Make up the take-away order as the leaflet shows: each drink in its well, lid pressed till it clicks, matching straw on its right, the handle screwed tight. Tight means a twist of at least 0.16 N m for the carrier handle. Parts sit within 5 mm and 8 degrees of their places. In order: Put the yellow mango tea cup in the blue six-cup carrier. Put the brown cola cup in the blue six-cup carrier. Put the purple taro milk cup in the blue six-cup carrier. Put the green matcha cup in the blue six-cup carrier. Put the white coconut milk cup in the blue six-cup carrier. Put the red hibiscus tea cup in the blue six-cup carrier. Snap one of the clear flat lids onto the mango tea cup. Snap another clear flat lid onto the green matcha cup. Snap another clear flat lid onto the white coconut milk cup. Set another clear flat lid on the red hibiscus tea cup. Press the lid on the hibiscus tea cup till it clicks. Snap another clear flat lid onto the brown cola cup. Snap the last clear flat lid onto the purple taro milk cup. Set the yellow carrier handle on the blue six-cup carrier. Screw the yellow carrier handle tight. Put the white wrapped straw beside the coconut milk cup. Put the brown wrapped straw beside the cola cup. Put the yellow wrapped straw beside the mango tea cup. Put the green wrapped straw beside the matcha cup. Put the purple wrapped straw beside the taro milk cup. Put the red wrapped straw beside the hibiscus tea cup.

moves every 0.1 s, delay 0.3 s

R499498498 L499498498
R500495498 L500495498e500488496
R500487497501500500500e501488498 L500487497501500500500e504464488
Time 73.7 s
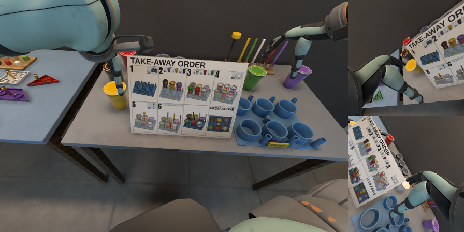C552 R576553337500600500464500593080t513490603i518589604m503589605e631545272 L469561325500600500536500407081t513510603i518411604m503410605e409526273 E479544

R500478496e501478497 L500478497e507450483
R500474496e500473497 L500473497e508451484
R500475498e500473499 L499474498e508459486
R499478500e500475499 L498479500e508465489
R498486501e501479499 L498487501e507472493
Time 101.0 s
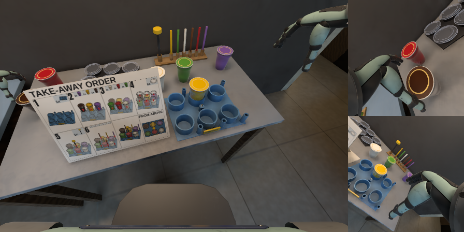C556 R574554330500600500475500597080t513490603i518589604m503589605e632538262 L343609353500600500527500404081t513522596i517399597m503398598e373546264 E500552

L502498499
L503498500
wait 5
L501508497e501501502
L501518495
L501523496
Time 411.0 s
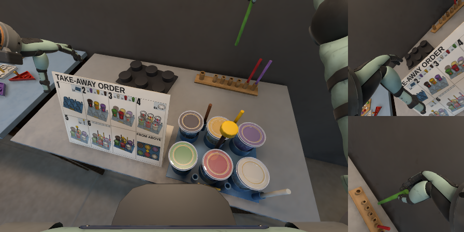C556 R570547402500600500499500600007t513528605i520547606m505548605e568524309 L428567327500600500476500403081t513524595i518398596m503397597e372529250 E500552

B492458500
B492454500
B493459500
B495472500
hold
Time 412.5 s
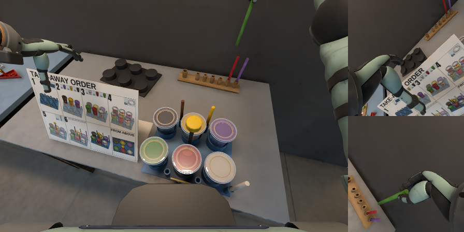C556 R570548402499600500500500600007t513528605i520547606m505548605e566524309 L428566327500600500476500403081t513524595i518398596m503397597e370529250 E500552

R489497485500494500500
R488497479500492500500
R479495472500488501500
R467492466500484501500
R462491463499483501500
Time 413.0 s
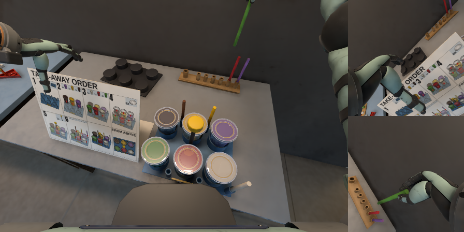C556 R567547400500600500495500600007t513528605i520547606m505548605e578529308 L429567327501600500476500403081t513524595i518398596m503397597e372529250 E500552

R462492463499482501500
R463492463499482501500
R464493463499482501500
R465494462499482501500
R465495461499482500500
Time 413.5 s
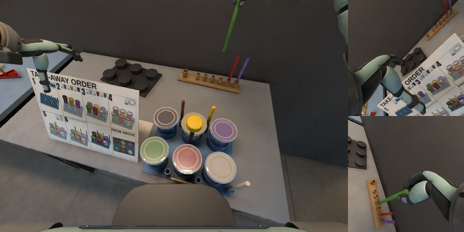C556 R550544383501600501468499595007t513528605i520547606m505548605e591535305 L428567327500600500476500403081t513524595i518398596m503397597e372529250 E500552

R466498459499482500500
R468500458499481501500
R470502457498481501500i499499499
R472505456498482501500
R474508455499482500500
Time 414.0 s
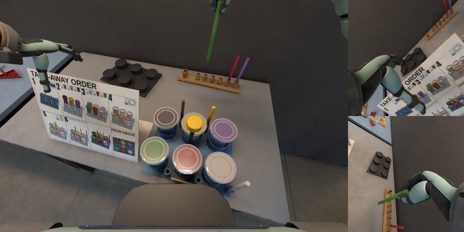C556 R531542363501600502439499579007t513528605i520547606m505548605e593536304 L428567327500600500476500403081t513524595i518398596m503397597e372529250 E500552

R476510454499482500500
R478512454499482501500
R480515454499482501500
R482517453499482500500e494517504
R484519453499482500500
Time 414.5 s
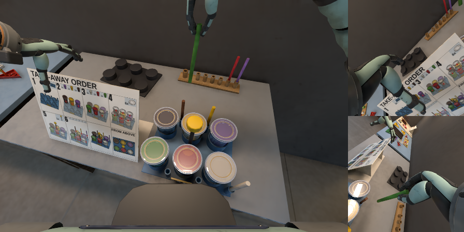C556 R516546340501600501416500554007t513528605i520547605m505548605e594539304 L428567327500600500476500403081t513524595i518398596m503397597e372529250 E500552

R486520454499482500500
R488522454499481500500
R488522454499481500500
R488522454499482500500e487521504
R488522453498482500500e484523505
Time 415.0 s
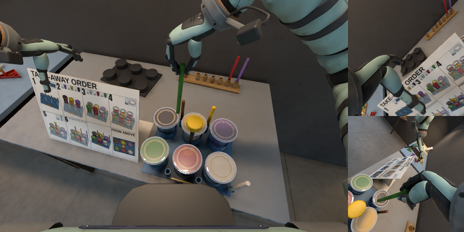C556 R505557313500600502402500521007t513528605i520547605m505548605e592549306 L428567327500600500476500403081t513524595i518398596m503397597e372529250 E500552

R488521454499482500500e482522505
R490520459499484500500
R492517465499486500500
R494512473499490501500
R496507482499493501500
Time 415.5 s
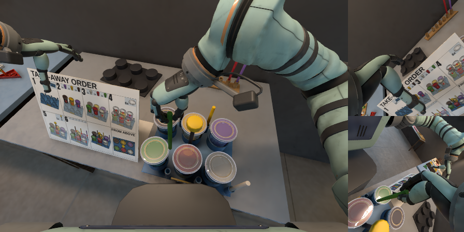C556 R498570289500600501401500487007t513528605i520547605m505548605e583559308 L428567327500600500476500403081t513524595i518398596m503397597e372529250 E500552

R499503491
R501500497500499500500
hold
hold
hold
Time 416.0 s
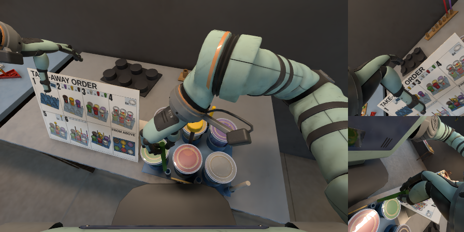C556 R496575279500600500404500474007t513528605i520547605m505548605e579563309 L429567327500600500476500403081t513524595i518398596m503397597e372529250 E500552

hold
hold
R502499499
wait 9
R502507501
R503516503
R503522504e505525492
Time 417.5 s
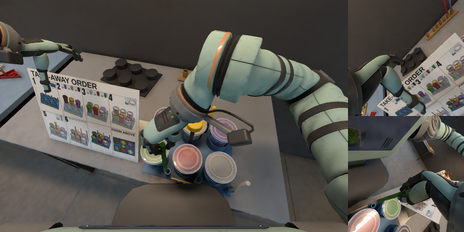C556 R496575279500600500404500474007t513528605i520547605m505548605e580563309 L429567327500600500476500403081t513524595i518398596m503397597e372529250 E500552

R503524504e505528490
R503521502e504523491
R502516499
R501512498
R500508499
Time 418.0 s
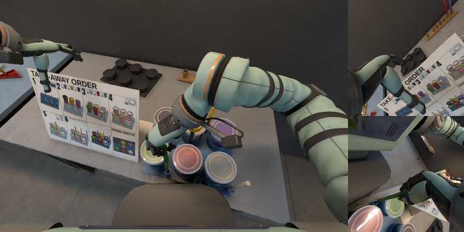C556 R497585281500600500404500474007t513528605i520547605m505548605e582573306 L429567327500600500476500403081t513524595i518398596m503397597e372529250 E500552

R501507499
R501507499
R501504499
hold
hold
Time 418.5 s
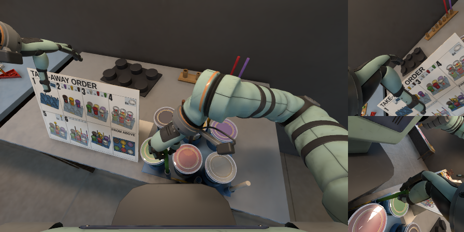C556 R497592281500600500404500474007t513528605i520547605m505548605e583579303 L428567327500600500476500403081t513524595i518398596m503397597e372529250 E500552

R501507498
R501515496
R502520494e502522487
R502522493
R501517495
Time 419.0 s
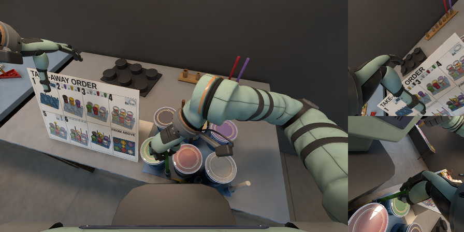C556 R497595281500600500404500474007t513528605i520547605m505548605e583581302 L429567327500600500476500403081t513524595i518398596m503397597e372529250 E500552

R501510497
R501504498
hold
hold
hold
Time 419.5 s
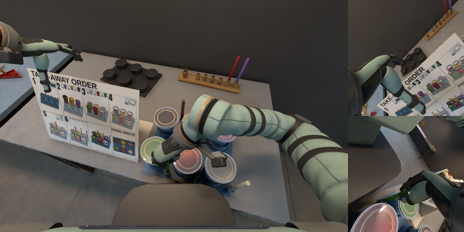C556 R497605279500600500404500474007t513528605i520547605m505548605e584591296 L428567327500600500476500403081t513524595i518398596m503397597e372529251 E500552

Rt500501500i500499500
Rt500499500i500501500m500501500
Rt500498500i500502500m500502500
Rt500498500i500503500m500503500
Rt500497500i500503500m500503500
Rt500494500i500507500m500507500
Rt500496500
Ri500505500
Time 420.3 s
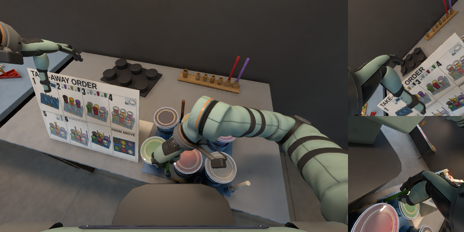C556 R497605279500600500404500474011t513526605i520550605m505550605e585591296 L428567327500600500476500403081t513524595i518398596m503397597e372529250 E500552

hold
R501498499
R501493499
R501487499
R501482499
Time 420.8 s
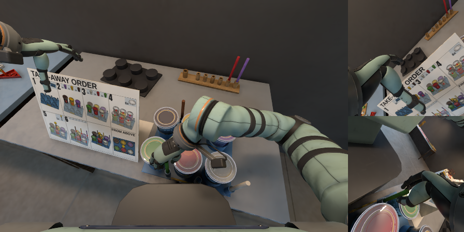C556 R497605279500600500404500474022t513522605i520556605m505556605e585591296 L428567327500600500476500403081t513524595i518398596m503397597e372529250 E500552

R501481499
R501487499
hold
hold
R501499499
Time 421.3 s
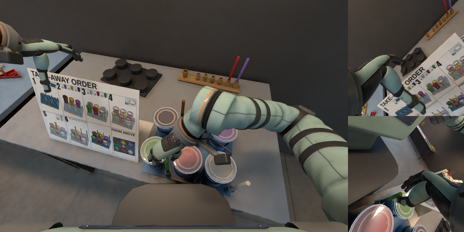C556 R497598279500600500404500474022t513522605i520556605m505556605e584585300 L428567327500600500476500403081t513524595i518398596m503397597e372529250 E500552

R501497499500501500500t500498500i500502500m500502500
R502486501500504500500t500497500i500503500m500503500e499491505
R505474504500507500500e502479509
R511466512500511500500e511469509
R518464520500514500500e521467505
R525470528500514500500e529474497
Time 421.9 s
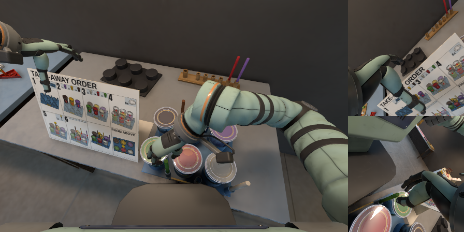C556 R497593279500600500403500478025t513520605i520558605m505558605e583582301 L428567327500600500476500403081t513524595i518398596m503397597e372529250 E500552

R529479535500514500500
R531486539500515500500
R532492539500516500500
R533497540501515500500e529500480
R533500540501515499500e522504482
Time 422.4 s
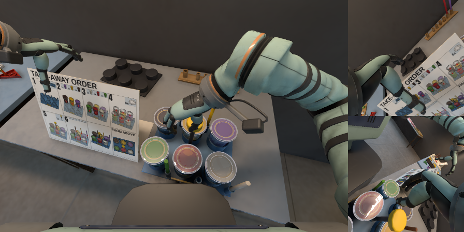C556 R509579294500600500400500503027t513519605i520559605m505559605e596567302 L429567327500600500476500403081t513524595i518398596m503397597e372529250 E500552

R533502540500515499500
R533503540500515500500
R533503541501516500500
R532503540501516499500
R532503540501515499500
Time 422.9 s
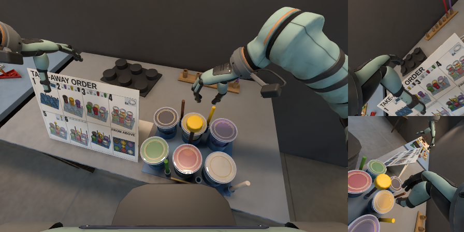C556 R528578319499600499406500534027t513519605i520559605m505559605e612567290 L428567327500600500476500403081t513524595i518398596m503397597e372529250 E500552

R532503540501515499500e503504496
R532503540501515499500
R532503540501515499500
R532503541501516499500
R532503540501516499500
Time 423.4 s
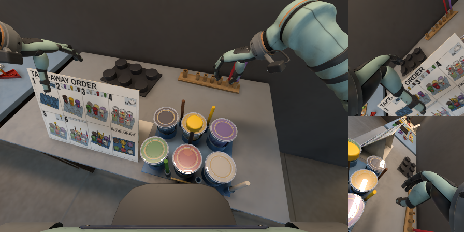C556 R544580339499600499418500557027t513519605i520559605m505559605e616566286 L428567327500600500476500403081t513524595i518398596m503397597e372529250 E500552

R532503540501515500500
R532503540501515500500
R532503541501515499500
R531504540501515499500
R531504540501516499500
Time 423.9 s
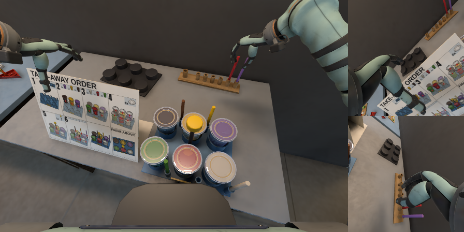C556 R564581364499600499440500580027t513519605i520559605m505559605e614565289 L428567327500600500476500403081t513524595i518398596m503397597e372529250 E500552

R531503540501516499500
R528502536501514498500
R524502531501512498500
R518502523501509499500
R511501515501506499500
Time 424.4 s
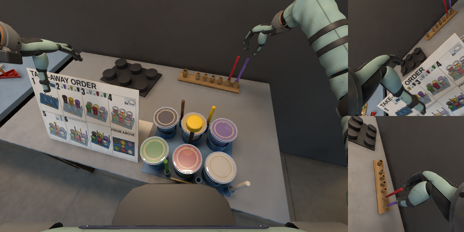C556 R581583386499600499465501594027t513519605i520559605m505559605e605562297 L428567327500600500476500403081t513524595i518398596m503397597e371529250 E500552

R505500507
hold
hold
hold
hold
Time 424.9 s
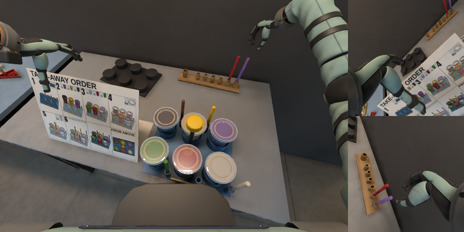C556 R586584394499600499474500596027t513519605i520559605m505559605e599558301 L428567327500600500476500403081t513524595i518398596m503397597e372529250 E500552

hold
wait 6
R500507498
R499517498
R499524498
R500528499
